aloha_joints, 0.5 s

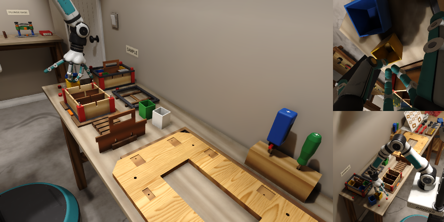R joints -2 38 115 6 45 99, 457 34 80, -30 7 -95, -21 -98 0, 12, tips 0 -14 146, 113 -37 129, 9 11 147, -9 11 147, -112 -37 130. Torso joints 798. Base. Camera 19 -942 484, 68 53 -51, 64 -77 7
[-0.035, 0.658, 1.999, 0.109, 0.784, 1.728, 0.08, 0.000, -0.014, 0.146, 0.113, -0.037, 0.129, 0.009, 0.011, 0.147, -0.009, 0.011, 0.147, -0.112, -0.037, 0.130, 0.798, 0.000, 0.000, 0.000]

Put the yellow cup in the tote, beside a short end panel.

[-0.035, 0.687, 1.996, 0.115, 0.753, 1.722, 0.06, 0.000, -0.013, 0.146, 0.113, -0.037, 0.129, 0.008, 0.010, 0.147, -0.007, 0.009, 0.147, -0.113, -0.037, 0.129, 0.798, 0.000, 0.000, 0.000]
